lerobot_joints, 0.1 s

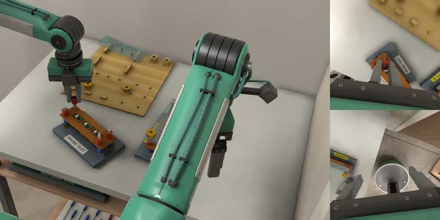R joints 49 5 -50 89 43 -115 58, 578 11 301, 0 0 -100, 0 -100 0, 110. L joints -25 51 -6 121 42 -82 108, 313 407 104, 0 0 -100, 99 -15 0, 16. Torso joints 856. Base. Camera 384 -530 917, 14 72 -68, 99 -15 5
{"right_j1.pos": 49.3, "right_j2.pos": 5.3, "right_j3.pos": -50.2, "right_j4.pos": 89.1, "right_j5.pos": 43.3, "right_j6.pos": -115.4, "right_j7.pos": 57.7, "right_grip.pos": 100, "left_j1.pos": -25.3, "left_j2.pos": 50.9, "left_j3.pos": -5.6, "left_j4.pos": 120.7, "left_j5.pos": 41.5, "left_j6.pos": -82.2, "left_j7.pos": 108.2, "left_grip.pos": 14, "t1.pos": 856.3, "forward.pos": 0.0, "left.pos": 0.0, "turn_left.pos": 0.0}

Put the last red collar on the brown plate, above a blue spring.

{"right_j1.pos": 49.3, "right_j2.pos": 5.2, "right_j3.pos": -50.2, "right_j4.pos": 89.1, "right_j5.pos": 43.3, "right_j6.pos": -115.4, "right_j7.pos": 57.7, "right_grip.pos": 100, "left_j1.pos": -24.9, "left_j2.pos": 49.7, "left_j3.pos": -7.0, "left_j4.pos": 118.5, "left_j5.pos": 40.2, "left_j6.pos": -80.7, "left_j7.pos": 107.2, "left_grip.pos": 10, "t1.pos": 856.3, "forward.pos": 0.0, "left.pos": 0.0, "turn_left.pos": 0.0}
